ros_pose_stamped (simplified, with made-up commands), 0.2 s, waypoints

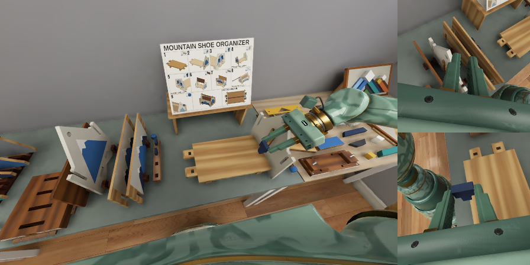R 313 -282 272, 1 77 -64, 100 -1 -1, 31. L 400 407 456, 55 -54 -64, -70 -71 0, 12. Base. Camera 127 -15 628, 61 -12 -78, -19 -98 0
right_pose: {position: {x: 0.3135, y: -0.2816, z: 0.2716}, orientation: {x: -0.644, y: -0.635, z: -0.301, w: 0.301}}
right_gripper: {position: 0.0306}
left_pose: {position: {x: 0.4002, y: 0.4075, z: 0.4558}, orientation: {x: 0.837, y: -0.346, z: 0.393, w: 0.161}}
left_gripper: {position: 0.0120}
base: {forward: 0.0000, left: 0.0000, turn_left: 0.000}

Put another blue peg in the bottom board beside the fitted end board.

right_pose: {position: {x: 0.3070, y: -0.3312, z: 0.2843}, orientation: {x: -0.645, y: -0.635, z: -0.301, w: 0.301}}
right_gripper: {position: 0.0011}
left_pose: {position: {x: 0.4004, y: 0.4075, z: 0.4557}, orientation: {x: 0.837, y: -0.345, z: 0.392, w: 0.160}}
